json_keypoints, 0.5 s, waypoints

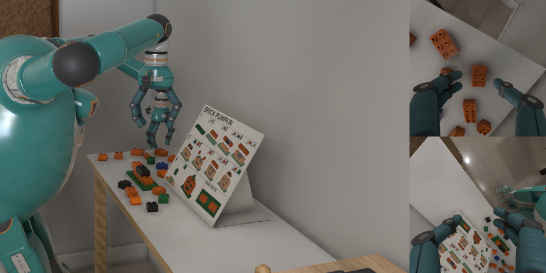R 338 -307 326, 1 1 -100, -92 39 -1, 56, tips 0 -37 146, 12 36 147, -12 36 147. L 452 457 51, -1 0 -100, 81 58 -1, 55, tips 0 37 145, 12 -36 147, -12 -36 147. Base. Camera 162 -1742 681, 20 94 -26, 98 -20 4
{"right": {"points": [336.5, -308.0, 445.7, 372.8, -321.9, 326.0, 302.5, -292.5, 325.5], "thumb": [0.0, -37.2, 145.5], "index": [11.5, 36.1, 146.6], "middle": [-11.5, 36.1, 146.7]}, "left": {"points": [453.6, 456.6, 170.6, 483.0, 478.7, 50.3, 421.5, 434.9, 50.9], "thumb": [0.0, 36.8, 145.4], "index": [11.5, -35.6, 146.8], "middle": [-11.5, -35.9, 146.7]}, "base": [0.0, 0.0, 0.000]}

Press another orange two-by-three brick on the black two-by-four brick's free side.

{"right": {"points": [336.7, -308.1, 445.4, 372.9, -322.0, 325.6, 302.6, -292.6, 325.2], "thumb": [0.0, -37.5, 145.6], "index": [11.5, 36.2, 146.5], "middle": [-11.5, 36.4, 147.2]}, "left": {"points": [454.2, 458.1, 157.9, 476.8, 475.8, 37.7, 429.0, 441.5, 38.1], "thumb": [0.0, 26.8, 145.4], "index": [11.5, -25.1, 146.8], "middle": [-11.5, -25.9, 146.7]}, "base": [0.1, -0.1, 0.000]}
